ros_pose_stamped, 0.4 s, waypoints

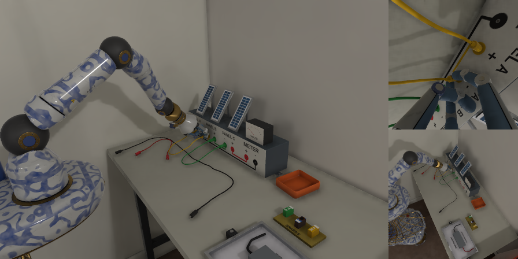R 710 155 48, 69 -1 -72, 72 -2 69, 18, tips 0 28 99, 10 0 142, -12 -1 143. Base. Camera 101 -826 579, 46 80 -40, 85 -52 -7
pose: {position: {x: 0.7096, y: 0.1550, z: 0.0485}, orientation: {x: 0.663, y: 0.648, z: 0.265, w: 0.265}}
gripper: {position: 0.0175}
thumb: {thumb_x: 0.0000, thumb_y: 0.0277, thumb_z: 0.0993}
index: {index_x: 0.0105, index_y: 0.0002, index_z: 0.1424}
middle: {middle_x: -0.0122, middle_y: -0.0006, middle_z: 0.1428}
base: {forward: 0.0000, left: 0.0000, turn_left: 0.000}

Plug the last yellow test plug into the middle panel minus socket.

pose: {position: {x: 0.7118, y: 0.1548, z: 0.0481}, orientation: {x: 0.663, y: 0.648, z: 0.265, w: 0.265}}
gripper: {position: 0.0207}
thumb: {thumb_x: 0.0000, thumb_y: 0.0276, thumb_z: 0.0997}
index: {index_x: 0.0155, index_y: 0.0037, index_z: 0.1414}
middle: {middle_x: -0.0171, middle_y: 0.0028, middle_z: 0.1417}
base: {forward: 0.0001, left: 0.0000, turn_left: 0.000}
